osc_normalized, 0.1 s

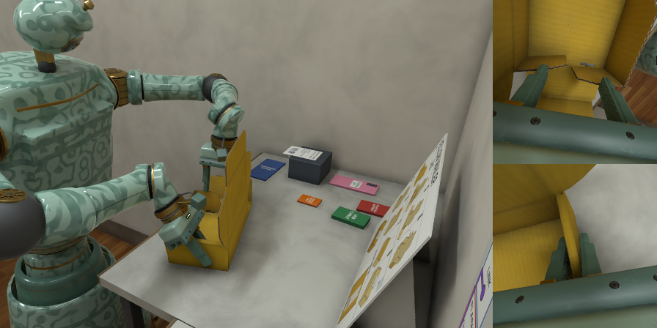R 549 -92 809, 55 4 -84, 7 -100 0, 14. L 501 115 859, -7 -9 -99, -99 -7 8, 69. Base. Camera 813 -658 1335, -27 86 -43, 95 30 1

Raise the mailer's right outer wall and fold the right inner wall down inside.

[-0.001, -0.002, -0.003, 0.000, 0.000, 0.000, 0.84, 0.000, 0.000, 0.000, 0.000, 0.000, 0.000, -0.27, 0.000, 0.000, 0.000]
